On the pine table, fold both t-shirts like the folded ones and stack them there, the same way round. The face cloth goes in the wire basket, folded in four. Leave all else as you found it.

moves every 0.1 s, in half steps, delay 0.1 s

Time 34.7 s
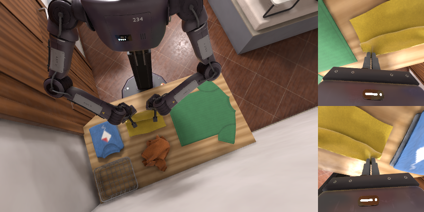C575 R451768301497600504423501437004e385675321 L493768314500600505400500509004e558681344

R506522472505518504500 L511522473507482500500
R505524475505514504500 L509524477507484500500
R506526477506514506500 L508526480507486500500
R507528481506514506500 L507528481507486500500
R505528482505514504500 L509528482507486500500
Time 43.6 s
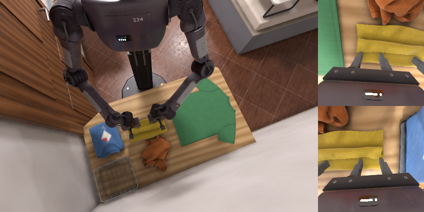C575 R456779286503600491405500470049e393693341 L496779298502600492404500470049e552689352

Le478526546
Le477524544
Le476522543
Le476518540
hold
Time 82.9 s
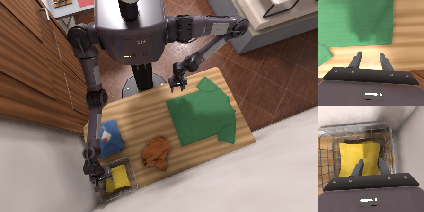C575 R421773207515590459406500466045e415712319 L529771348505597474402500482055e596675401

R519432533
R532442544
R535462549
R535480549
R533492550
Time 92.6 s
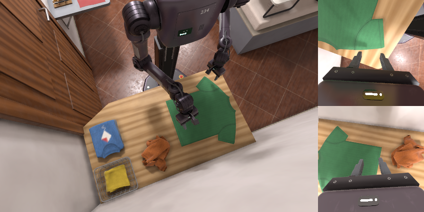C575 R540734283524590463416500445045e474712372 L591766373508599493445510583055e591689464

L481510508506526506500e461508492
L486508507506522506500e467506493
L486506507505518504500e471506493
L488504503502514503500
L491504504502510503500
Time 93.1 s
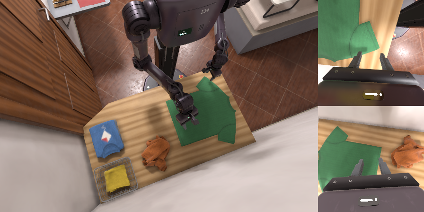C575 R540734283524590463416500445045e474712372 L586768375502600499465502594055e581691463

L493502504501506502500
hold
hold
hold
R493504507501494502492 L498500501500500500492
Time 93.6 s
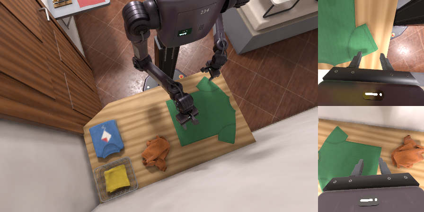C575 R540734283524590463416500445045e474712372 L585769375500600500470500595055e579691463

R487512516503486505500
R482518524504478507500
R478522529506472508500 L499500503
R476528533507470510495 L499502503500500500492
R476530535507470510500 L498504501
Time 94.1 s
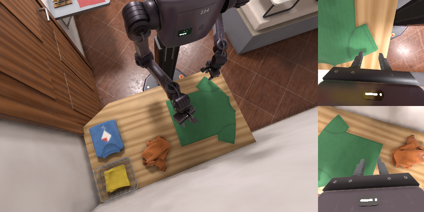C575 R537738288525592470426498433037e478712378 L585769375500600500470500595047e579691462

R476530535507470510500 L500504500500500500497
R477532534507470510500 L500506500
R476534535507470510500 L498506501
R477534537506472508500 L498506501
R478534539506472508500 L498506501
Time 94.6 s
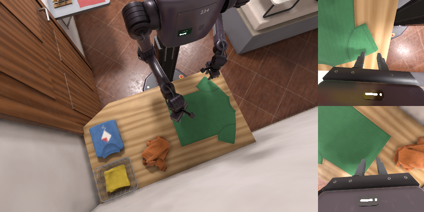C575 R530747297523596483449497414032e481711387 L585771375500600500470500595036e579692462

R479536540507470510500 L498506501
R481536539505470511500 L499508503
R481538539505470511500 L499508503
R482538541507470510500 L498508501
R481540544507470510500 L498510501
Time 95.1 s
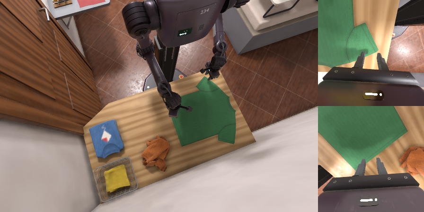C575 R525758308517598494476498403032e479710393 L585773376500600500470500595036e580692462

R482540545501470509500 L498512501
R483542547498470508500 L498512501
R482544548499470510500 L498514501
R483546547499468510500 L498516501
R482548545499468510500 L498518501
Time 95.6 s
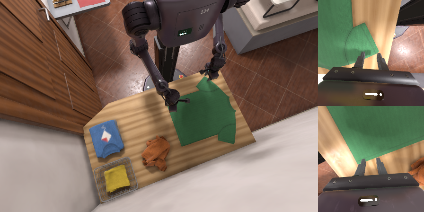C575 R520770320508600499505499400032e468709395 L585777375500600500470500595036e582693461

R482548548501470509500 L500518500
R486538540500478507500 L499516503
R490528528499484506500 L499512503
R493514514
R497504507500498500500
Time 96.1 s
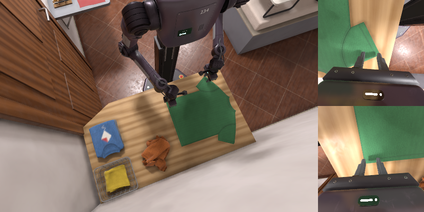C575 R516781331500600500529500404032e454707391 L585781376500600500470500595036e584694460

hold
hold
hold
hold
R500500500
R503500501
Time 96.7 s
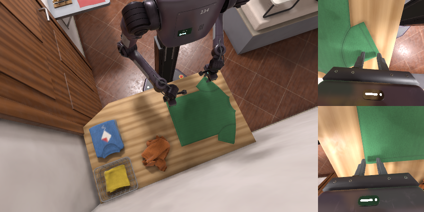C575 R516782331500600500530500405032e453707391 L585782375500600500470500595036e584694459

hold
hold
hold
R497508499 L500510500
R499518498 L501518497e493508490
R501522497 L501522497e495508489
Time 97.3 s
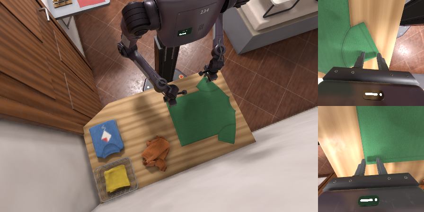C575 R516782331500600500530500405032e453707391 L585783375500600500470500595036e584694459

R499520496 L499520498e502506489
R499510498 L500512500500500500500e503504493
hold
R499504503
hold
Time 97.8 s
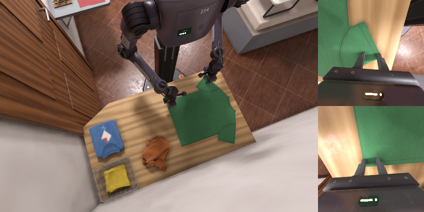C575 R517786330500600499530500405032e453707389 L585786375500600500470500595036e583696457

R498504501502500499492 L500504500500500500492
R501504497 L503504493
R502504492 L504504488
R502504492 L503504491
R501504497501500502492 L501504497500500500492
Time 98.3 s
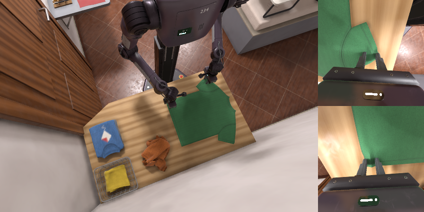C575 R517786329500600500530500405023e454707389 L586786373500600500470500595028e583697456

hold
L501504502500500500497
hold
hold
hold
R501504497500500500493 L502504496502500499493
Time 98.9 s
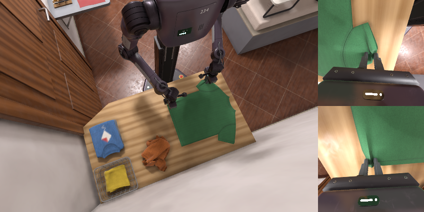C575 R517786329500600500530500405016e455708388 L586786373500600500470500595018e582697456

R502504492 L503504491
R502504492 L503504491500500500496
hold
R500504500500500500496 L500504500500500500497
R499504503500500500497
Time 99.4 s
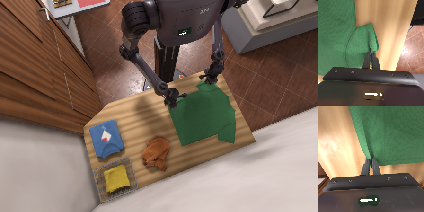C575 R518786327500600500530500405008e456708387 L586786371500600500470499595004e582698454

hold
R499504503502500499497
hold
hold
R498500501498500501500 L501494502497500499500
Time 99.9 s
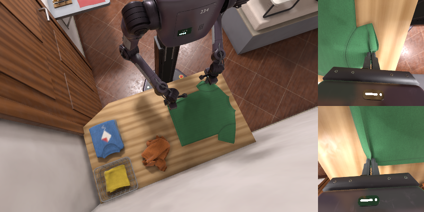C575 R518786327501600500530500405003e456708388 L586786371500600500470499595003e582698454

R498496501497500499500 L500482500496500498500
R498490501494500499500 L502468496493500497500
R498484501492500498500 L504456492492500498500
R499482498491500497500 L505456489492500498500
R499484496492500496500 L503458483492500496500
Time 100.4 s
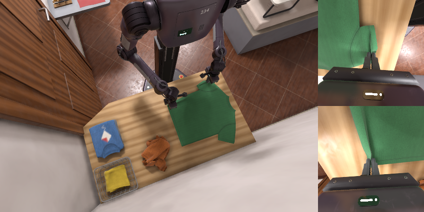C575 R518784327501600495530495405003e452707387 L587780370501600496470504595003e583696457

R501488494493500497500 L509460477492500496500
R502488492493500497500 L511462473492500498500
R502488492493500497500 L511466469494500499500
R500490493494500499500 L511470466496500498500
R501490490494500499500 L512472463496500498500
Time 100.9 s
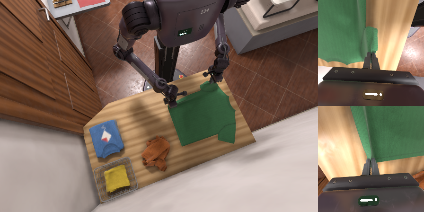C575 R518781325504599489530488405003e447705385 L590769363503599489470511595003e583696457

R502490489 L513476462494500499500
R502490489 L514480460
R502492489 L514484460
R502494489 L514486460
R503494491 L516490458
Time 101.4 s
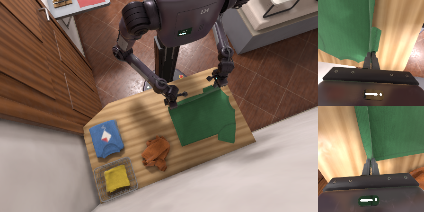C575 R519778322504599487530486406003e448706384 L593763352504599486470514594003e578702448

R503494491 L516494458503500501500
R502496489503500501500 L514498457
R502498489504500502500 L513502455503500501500
R504498488504500502500 L513504458506500501500
R504500488507500503500 L513508458507500503500
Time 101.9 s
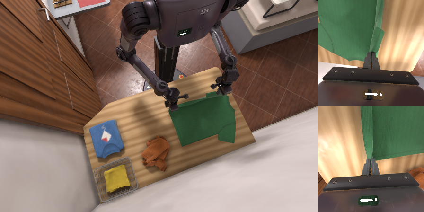C575 R520777318504599488530488405003e452707384 L598762340503599489470512595003e577708434

R503502491509500503500 L514510460508500502500
R503502491509500503500 L513516462508500502500
R502502489509500503500 L513522462509500503500
R502504492512500504500 L510526465512500504500
R503506493515500504500 L509528467515500504500
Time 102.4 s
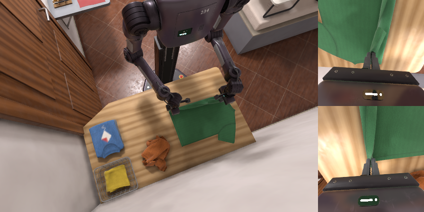C575 R521778315501600497530497405003e463710384 L601766328501600497470503595003e579711417

R501508494516500506500 L510534472517500503500
R501508494519500507500 L509536477518500505500
R501510497520500508500 L506540484519500507500
R500510500519500507500 L502540489519500507500
R499508498518500505500 L501534494515500504500
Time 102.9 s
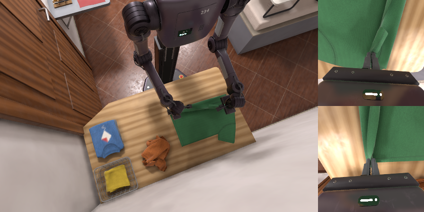C575 R522780313495599514530514406003e476712379 L604776320495599514470485594003e584711399

R500506500512500504500 L501524497511500502500
R499502503507500503500 L501512502506500501500
L499500503
hold
hold
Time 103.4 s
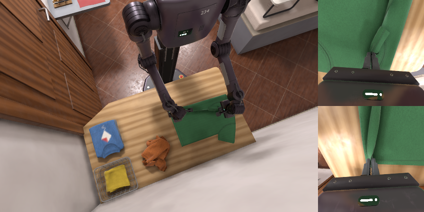C575 R522782313493597523529524408003e481711375 L604782319493597523471476593003e586709392

hold
hold
R498500501500500500520 L498500501501500502522
hold
R498498501
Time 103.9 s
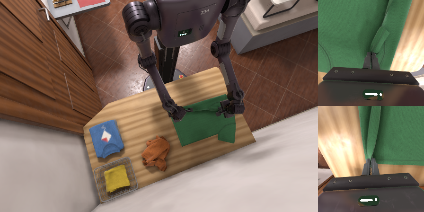C575 R522782313493597523529524407003e481711375 L604782319492597523471475592003e586709392

R498498501
hold
hold
R500500500 L500498500
R501500494 L503500493
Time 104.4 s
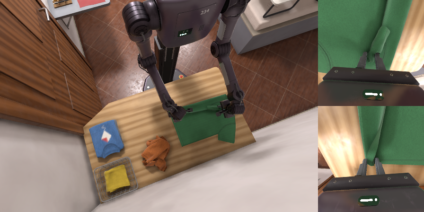C575 R521782313493597523529524408023e481711375 L604782319492597523471475592025e586709392

R504502488 L506502487
R507504478 L506502479
R508504473 L507502474
R507500471 L508500473499500498500
R507498474 L509498474
